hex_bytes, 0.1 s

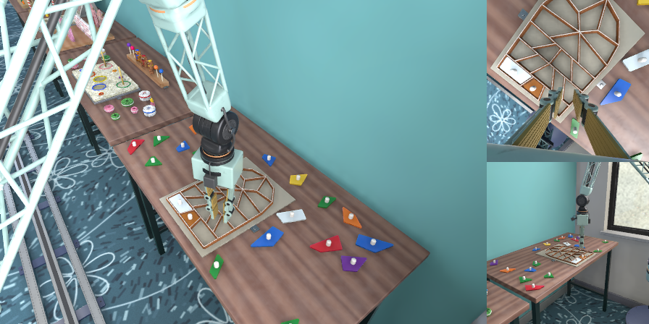R -73 787 654, -1 100 0, 94 1 -35, 29. Base. Camera 863, 0 66 75, 100 0 0

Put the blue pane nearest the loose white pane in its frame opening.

7FB91C8057FA7F972DD51800800800
